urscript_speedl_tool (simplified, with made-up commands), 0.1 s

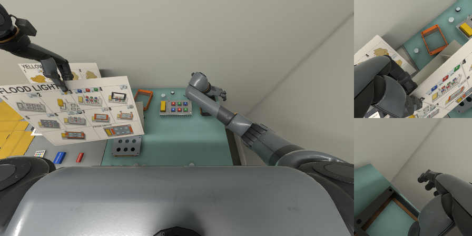R 212 611 466, 4 100 0, 98 -4 19, 96, tips 17 -36 108, 32 130 107, 6 128 110, -20 126 107. L -384 310 288, 2 86 -50, 4 -50 -86, 0, tips 18 -37 123, 24 -51 124, 6 -50 125, -14 -42 56. Base. Head 0 62. Camera 688, 0 88 47, 100 0 0

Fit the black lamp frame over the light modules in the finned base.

right: speedl(in_tool([0.000, 0.000, 0.000, 0.00, 0.00, 0.00]), a=5)
right: rq_move(0)
right: set_thumb([0.000, 0.000, 0.000])
right: set_index([0.000, 0.000, 0.000])
right: set_middle([0.000, 0.000, 0.000])
right: set_ring([0.000, 0.000, 0.000])
left: speedl(in_tool([0.000, 0.000, 0.000, 0.00, 0.00, 0.00]), a=5)
left: rq_move(255)
left: set_thumb([0.000, 0.000, 0.000])
left: set_index([0.000, 0.000, 0.000])
left: set_middle([0.000, 0.000, 0.000])
left: set_ring([0.000, 0.000, 0.000])
set_base([0.000, 0.000, 0.00])
set_head([0.00, 0.00])
